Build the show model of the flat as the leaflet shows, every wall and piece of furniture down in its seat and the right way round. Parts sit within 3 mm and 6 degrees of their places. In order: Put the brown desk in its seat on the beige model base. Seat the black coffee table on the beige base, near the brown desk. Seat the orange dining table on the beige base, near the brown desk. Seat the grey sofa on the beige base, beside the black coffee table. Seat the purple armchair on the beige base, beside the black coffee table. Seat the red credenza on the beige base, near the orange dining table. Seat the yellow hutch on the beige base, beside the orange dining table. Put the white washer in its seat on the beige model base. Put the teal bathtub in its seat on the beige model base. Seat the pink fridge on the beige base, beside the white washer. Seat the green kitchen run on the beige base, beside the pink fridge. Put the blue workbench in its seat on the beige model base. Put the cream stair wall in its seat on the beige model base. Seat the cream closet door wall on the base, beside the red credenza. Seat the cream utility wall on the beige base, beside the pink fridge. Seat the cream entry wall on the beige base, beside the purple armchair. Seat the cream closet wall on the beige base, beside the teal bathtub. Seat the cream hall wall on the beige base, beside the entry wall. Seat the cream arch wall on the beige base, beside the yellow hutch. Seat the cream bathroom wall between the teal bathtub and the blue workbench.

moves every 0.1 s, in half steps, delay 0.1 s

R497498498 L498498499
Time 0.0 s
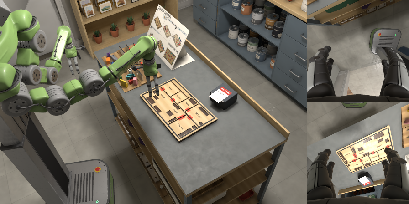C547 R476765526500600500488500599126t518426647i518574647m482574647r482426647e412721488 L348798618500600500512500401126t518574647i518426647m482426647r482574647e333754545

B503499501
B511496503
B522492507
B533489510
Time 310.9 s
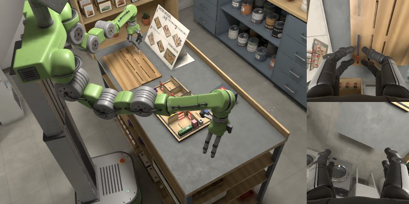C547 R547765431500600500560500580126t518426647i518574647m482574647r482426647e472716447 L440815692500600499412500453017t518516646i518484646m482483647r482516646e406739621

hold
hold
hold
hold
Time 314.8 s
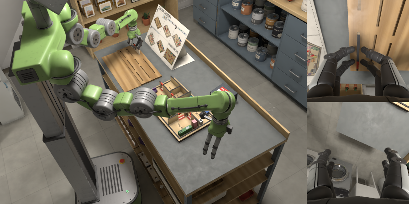C547 R547765430500600500560500580126t518426647i518574647m482574647r482426647e472715447 L439824693500600500412500453012t518513646i518486646m482486647r482514646e407738626

Lt500496500m500505500r500496500
Lt500496500i500505500m500505500r500496500
Lt500501500i500502500m500499500r500501500
Lt500496498i500507497m500508496r500493497
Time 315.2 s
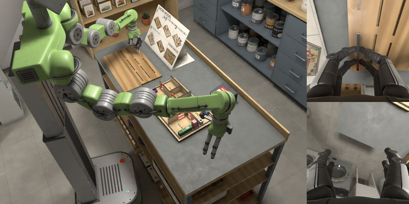C547 R547765430500600500560500580126t518426647i518574647m482574647r482426647e472715447 L439824693500600500412500453004t518510647i518490647m482491647r482510647e407738626

Lt500490495i500514493m500515492r500486493
Lt500486493i500519490m500520490r500480490
Lt500487494i500518491m500518491
Lr500482491
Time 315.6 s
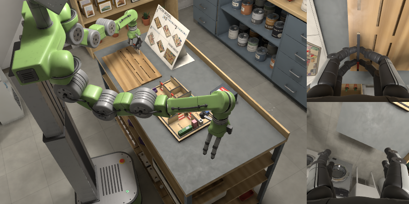C547 R547765430500600500560500580126t518426647i518574647m482574647r482426647e472715447 L439825693500600500412500453001t518509646i518492646m482492646r482509646e407738626

hold
hold
L497484497e500508494
L498472496e498514487
L502468489500498500500
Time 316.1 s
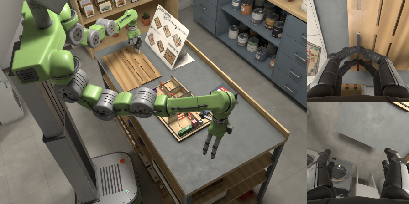C547 R547765430500600500560500580126t518426647i518574647m482574647r482426647e472715447 L439823693500600500412500453001t518508646i518492646m482492646r482509646e407738626

L510468477500492500500
L525472450500482500500
L544476424500472500500
L558480402500462500500
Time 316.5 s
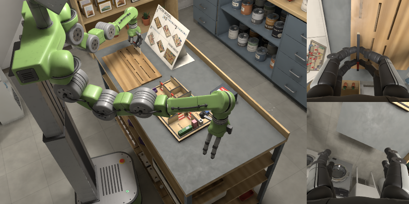C547 R547765430500600500560500580126t518426647i518574647m482574647r482426647e472715447 L442817688500600500415500447001t518508646i518492646m482492646r482509646e407742620

L564480389500456500500
L567482383497454500500
L568484381497456500500
L568484384497456500500e516504440
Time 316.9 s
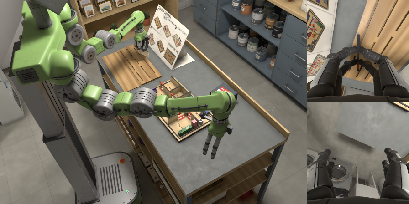C547 R547765430500600500560500580126t518426647i518574647m482574647r482426647e472715447 L455813666500600501434500425001t518508646i518492646m482492646r482509646e409745604

L568484384497454500500
L568484384497454500500
L568484384499454499500
L568484384499454499500
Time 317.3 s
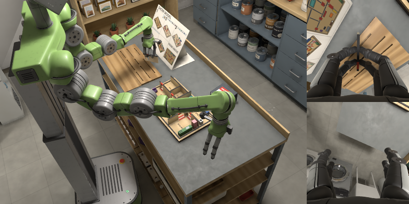C547 R547765430500600500560500580126t518426647i518574647m482574647r482426647e472715447 L470810642500600500462500407001t518508646i518492646m482492646r482509646e411745591

L568484384497454500500
L567484386497456500500e530486463
L567484386499454499500e533494463
L567484386499454499500e536490463
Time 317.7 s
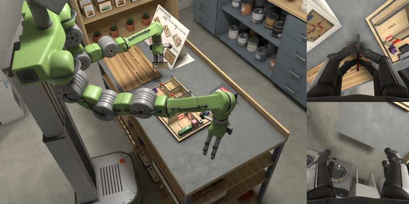C547 R547765430500600500560500580126t518426647i518574647m482574647r482426647e472715447 L484806617500600500495500400001t518508646i518492646m482492646r482509646e416741581

L567482386499456499500
L563484390499456499500
L561488396499458499500
L552492412499464499500
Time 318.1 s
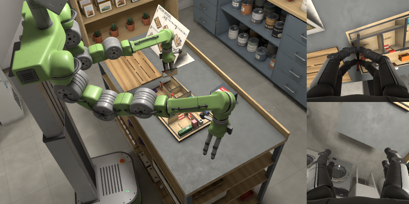C547 R547765430500600500560500580126t518426647i518574647m482574647r482426647e472715447 L499803593500600500527500404001t518508646i518492646m482492646r482509646e424738573

L542494425497470497500
L529500446499478499500
L519504463499484499500
L509506481
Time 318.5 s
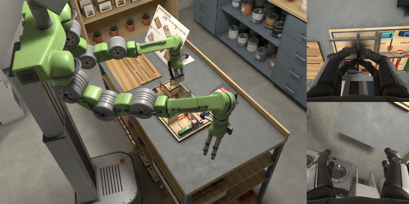C547 R547765430500600500560500580126t518426647i518574647m482574647r482426647e472716447 L509803576500600499548499412001t518508646i518492646m482492646r482509646e432733567

L504506493499496499500
Le501536499
L496500502
Le497532500
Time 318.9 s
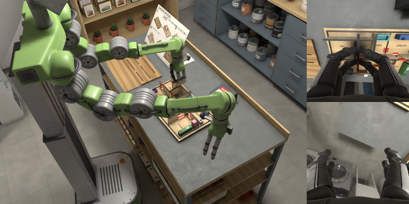C547 R547765430500600500560500580126t518426647i518574647m482574647r482426647e472716447 L511804573500600499552499415001t518508646i518492646m482492646r482509646e434734566

hold
hold
hold
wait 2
L496498504
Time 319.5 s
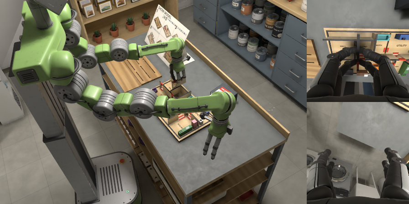C547 R547765430500600500560500580126t518426647i518574647m482574647r482426647e472715447 L511804573501600499552499414001t518508646i518492646m482492646r482509646e433736566

hold
L496500504
hold
hold
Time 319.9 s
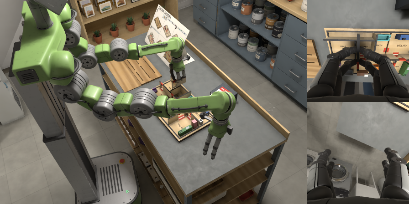C547 R547765430500600500560500580126t518426647i518574647m482574647r482426647e472715447 L511804574501600499552499414001t518508646i518492646m482492646r482509646e433736566

L497498500
B501497500
B503488500
B507474500
B510462500
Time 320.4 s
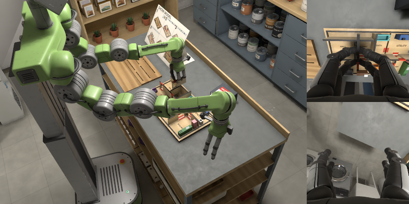C547 R547765429500600500560500580126t518426647i518574647m482574647r482426647e473716445 L511804573501600498552498414001t518508646i518492646m482492646r482509646e434736565

Le500512500 B512454500
B513450500
B513451500
B511457500
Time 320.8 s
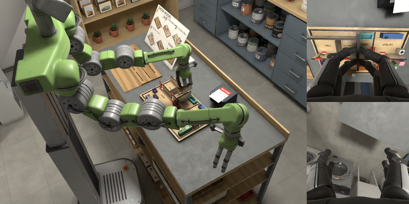C547 R557765411500600500560500580126t518426647i518574647m482574647r482426647e482715428 L521804555501600499552499414001t518508646i518492646m482492646r482509646e443737548

B508466500
B505479500
hold
hold
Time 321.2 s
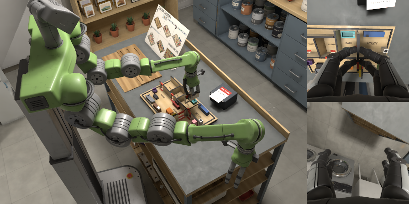C547 R564766396500600501560499580126t518426647i518574647m482574647r482426647e489716415 L528804541501600499552499414001t518508646i518492646m482492646r482509646e449737534

hold
hold
hold
hold
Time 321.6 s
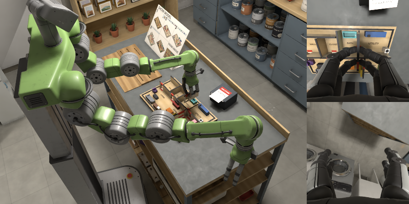C547 R563764399500600500560500580126t518426647i518574647m482574647r482426647e489715415 L527804543501600498552498415001t518508646i518492646m482492646r482509646e450737535

hold
hold
hold
hold
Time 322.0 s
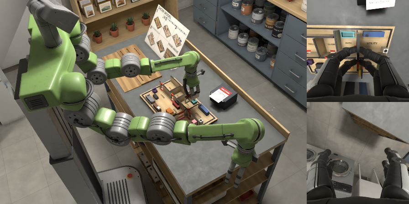C547 R564765397500600501560500580126t518426647i518574647m482574647r482426647e489715415 L528804541501600499552499414001t518508646i518492646m482492646r482509646e450737534

hold
L497506500
L497512500
L497514503
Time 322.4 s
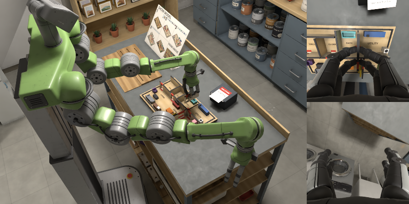C547 R564765398500600500560500580126t518426647i518574647m482574647r482426647e489715415 L527805542501600499552499414001t518508646i518492646m482492646r482509646e450737534

L497512503
L497508503
L496504502
L496500502
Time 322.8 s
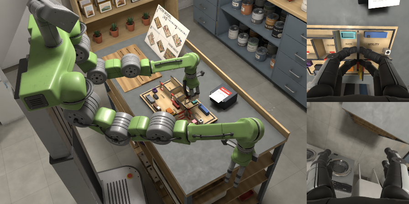C547 R564765397500600500560500580126t518426647i518574647m482574647r482426647e489715415 L528808542500600499552499414001t518508646i518492646m482492646r482509646e450738534

hold
hold
hold
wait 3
L497506500501500499500
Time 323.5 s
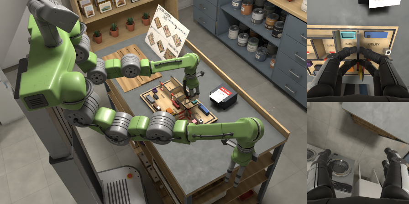C547 R564765397500600500560500580126t518426647i518574647m482574647r482426647e489715415 L528808542501600499552499414001t518508646i518492646m482492646r482509646e450739534

L499514499
L497528500
L499538501
L496542502
